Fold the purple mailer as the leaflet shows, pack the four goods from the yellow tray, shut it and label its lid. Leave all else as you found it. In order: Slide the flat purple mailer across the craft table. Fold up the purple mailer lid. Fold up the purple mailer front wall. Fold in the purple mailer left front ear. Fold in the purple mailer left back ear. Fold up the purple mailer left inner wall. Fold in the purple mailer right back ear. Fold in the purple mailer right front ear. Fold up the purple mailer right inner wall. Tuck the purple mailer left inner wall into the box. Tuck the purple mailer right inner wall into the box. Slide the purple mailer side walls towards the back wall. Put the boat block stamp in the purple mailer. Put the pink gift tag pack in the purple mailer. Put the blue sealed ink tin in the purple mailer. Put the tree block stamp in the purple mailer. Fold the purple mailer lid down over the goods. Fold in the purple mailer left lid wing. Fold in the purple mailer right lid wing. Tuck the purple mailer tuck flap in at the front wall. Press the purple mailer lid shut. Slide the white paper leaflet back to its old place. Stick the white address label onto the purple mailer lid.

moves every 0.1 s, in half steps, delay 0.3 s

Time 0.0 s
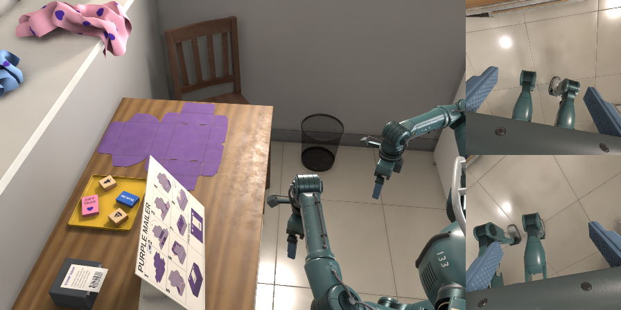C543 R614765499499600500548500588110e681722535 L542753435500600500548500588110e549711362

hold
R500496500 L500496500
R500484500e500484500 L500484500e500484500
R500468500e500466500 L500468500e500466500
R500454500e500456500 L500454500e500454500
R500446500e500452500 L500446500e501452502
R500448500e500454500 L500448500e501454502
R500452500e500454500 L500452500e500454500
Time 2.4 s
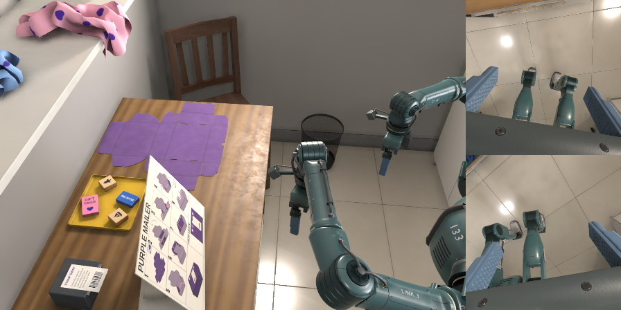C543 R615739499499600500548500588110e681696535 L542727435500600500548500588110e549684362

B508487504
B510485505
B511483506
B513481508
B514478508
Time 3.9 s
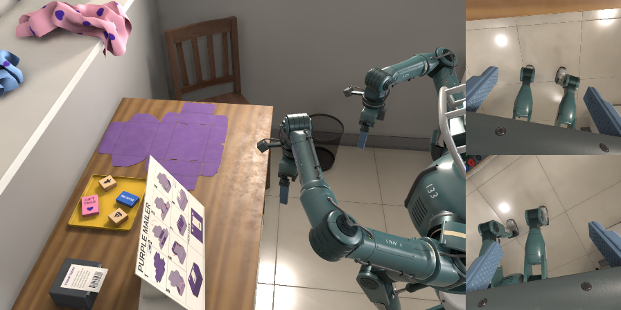C543 R603739532499600500541500591110e666696573 L536727463500600500541500591110e549684390

B525461514
B526460515
B527459515
B527459515
B527460515
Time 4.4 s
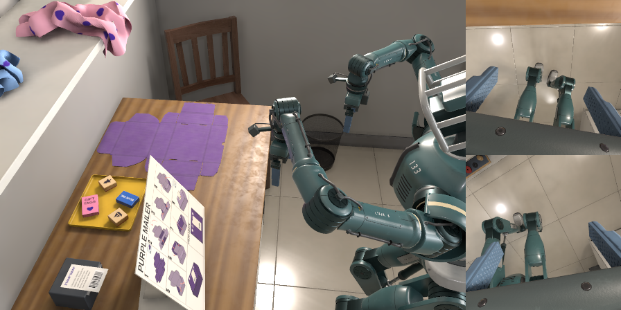C543 R594739553499600500536500593110e655696597 L531727480500600500536500593110e547684408

B527460516
B527459516
B527459515
B527460515
B526461515
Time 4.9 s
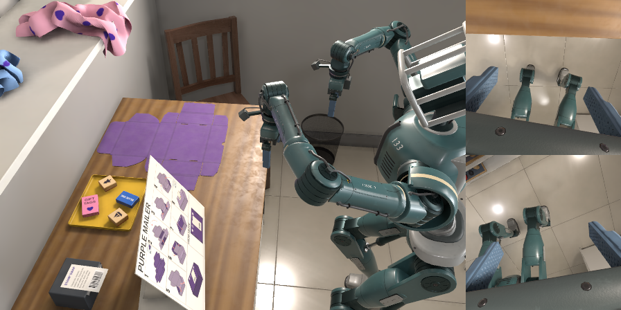C543 R584739575499600500531500595110e642696622 L524727498500600500530500595110e545684428

B525461515
B525461514
B524463513
B524464513
B523466513
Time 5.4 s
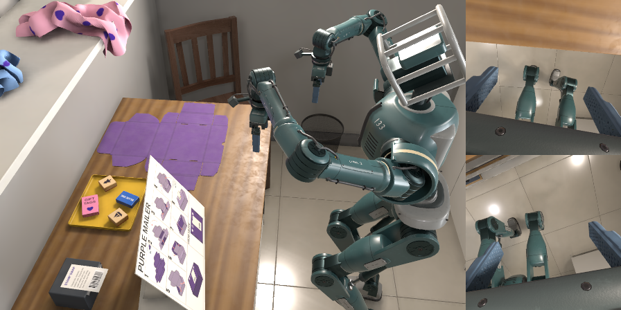C543 R572739596499600500526500597110e628696646 L517727516500600500525500597110e541684447

B522467512
B520469512
B519470511
B518472510
B517474509
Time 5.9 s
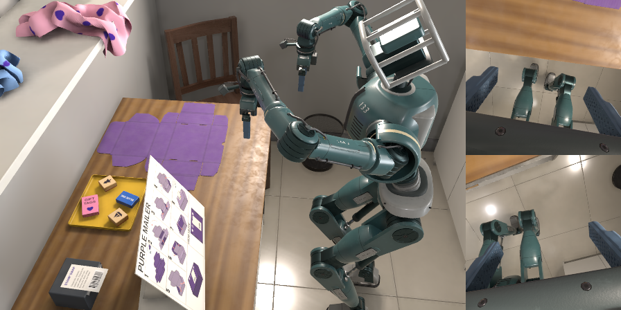C543 R560739614499600500521500598110e614696667 L509727532500600499520501598110e537684464

B516477509
B514479508
B512481508
B511482507
B510485505
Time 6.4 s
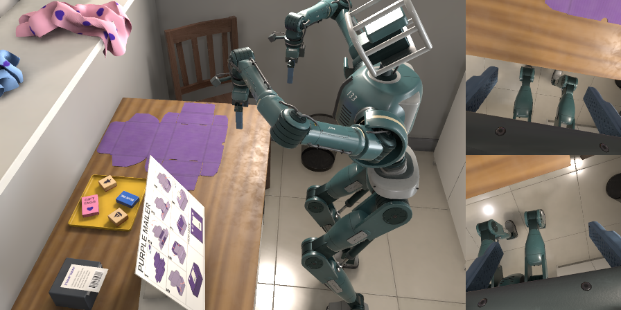C543 R551739627499600500517500598110e602696682 L503727543500600499517501599110e534684476

B508488504
B506490504
B505492503
B503495502
hold
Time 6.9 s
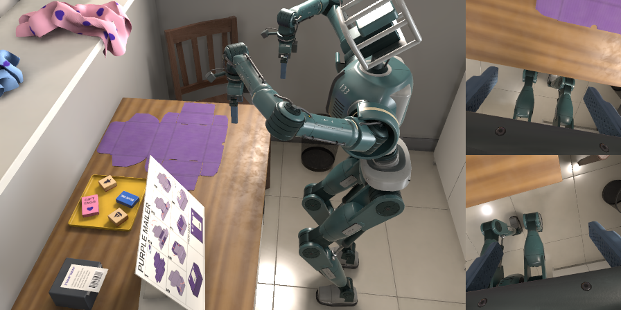C543 R545739635499600500515500599110e595696691 L499727550500600499515501599110e531684484

hold
hold
hold
R480496495472534493491 L478514499500500506492
R460490487444568486481 L456528495502500512484
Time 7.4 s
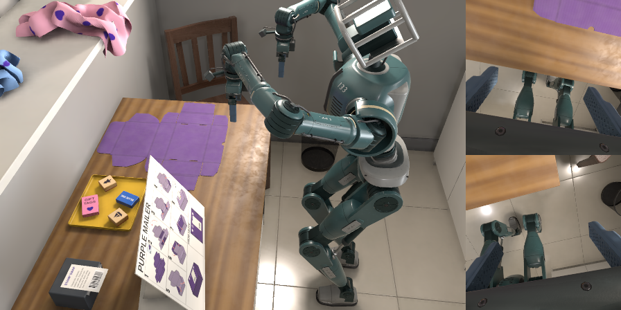C543 R544739637499600500515500599110e594696694 L498727552500600500514500599110e531684486

R446488487431582480500 L444536496502500514500
R444488490431582476483 L444534496502500514486
R440486490433582470500 L446532493502500514500
R436486492435580466487e518522508 L446532493500500516492
R432488494437578462500 L446532493500500516500
